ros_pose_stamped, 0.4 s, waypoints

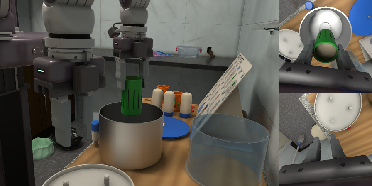R 434 -389 203, 0 0 -100, 39 92 0, 28. L 431 -93 221, 0 1 -100, 66 75 1, 56. Base. Camera 636 -704 375, -28 92 -27, 95 30 4
right_pose: {position: {x: 0.4341, y: -0.3891, z: 0.2029}, orientation: {x: 0.200, y: 0.980, z: -0.001, w: 0.002}}
right_gripper: {position: 0.0284}
left_pose: {position: {x: 0.4309, y: -0.0932, z: 0.2211}, orientation: {x: -0.354, y: -0.935, z: -0.004, w: 0.001}}
left_gripper: {position: 0.0560}
base: {forward: 0.0000, left: 0.0000, turn_left: 0.000}

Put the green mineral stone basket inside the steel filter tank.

right_pose: {position: {x: 0.4340, y: -0.3885, z: 0.2030}, orientation: {x: 0.200, y: 0.980, z: -0.001, w: 0.002}}
left_pose: {position: {x: 0.4314, y: -0.0952, z: 0.1423}, orientation: {x: -0.358, y: -0.934, z: -0.001, w: -0.001}}
left_gripper: {position: 0.0515}
base: {forward: -0.0001, left: -0.0001, turn_left: 0.000}
